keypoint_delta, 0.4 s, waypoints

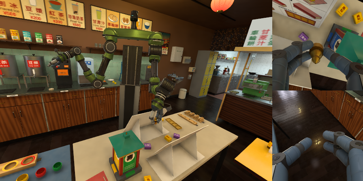R -719 145 987, -83 56 -10, -11 0 99, 20, tips 0 -19 146, 12 18 146, -12 18 146. L 147 393 613, -1 100 0, -71 -1 -71, 17, tips 0 18 145, 12 -16 146, -12 -17 146. Base. Camera 722, 2 31 95, 100 -7 0

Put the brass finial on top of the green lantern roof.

R487506499501501504502501496t500500500i500500500m500499500 L489498499513501510492500489t500488496i500510496m500510496 B504415498
